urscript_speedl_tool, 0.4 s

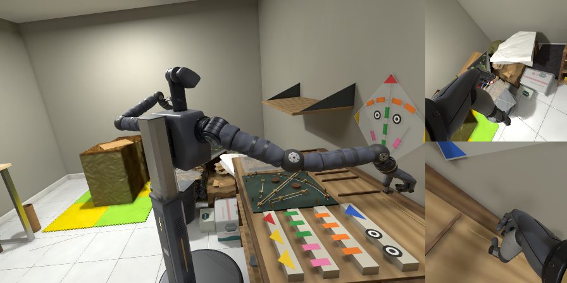R 689 522 770, 0 100 0, 100 0 2, 8, tips 18 31 106, 18 63 108, 7 44 74, -10 40 66, -21 39 60. L -321 253 1603, 0 100 0, -53 0 -85, 96, tips 15 12 123, 21 -106 124, 4 -106 125, -13 -107 122, -28 -104 102. Base. Camera 1427, -3 27 96, 99 11 0

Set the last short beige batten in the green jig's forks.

speedl(in_tool([0.010, 0.000, 0.048, 0.00, 0.00, 0.00]), a=5) # right
rq_move(233) # right
set_thumb([0.000, 0.000, 0.000]) # right
set_index([0.000, 0.000, 0.000]) # right
set_middle([0.000, 0.000, 0.000]) # right
set_ring([0.000, 0.000, 0.000]) # right
set_little([0.000, 0.000, 0.000]) # right
speedl(in_tool([0.000, 0.000, 0.000, 0.00, 0.00, 0.00]), a=5) # left
rq_move(0) # left
set_thumb([0.000, 0.000, 0.000]) # left
set_index([0.000, 0.000, 0.000]) # left
set_middle([0.000, 0.000, 0.000]) # left
set_ring([0.000, 0.000, 0.000]) # left
set_little([0.000, 0.000, 0.000]) # left
set_base([0.000, 0.000, 0.000])
